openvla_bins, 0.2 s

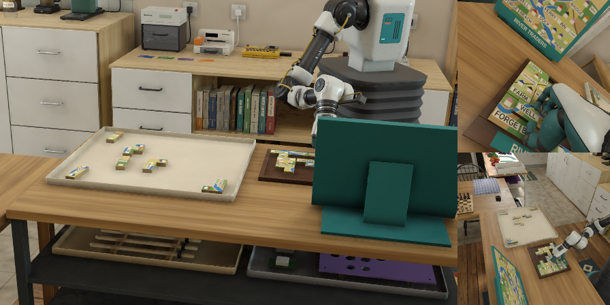R 303 22 1932, -1 93 36, -15 35 -92, 13, tips 18 27 107, 18 65 108, 6 45 62, -10 43 56, -22 41 51. Base. Camera 708, 3 -94 -35

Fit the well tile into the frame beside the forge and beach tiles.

128 128 128 128 128 128 0 128 128 128 128 128 128 128 128 128 128 128 128 128 128 128 128 128 128
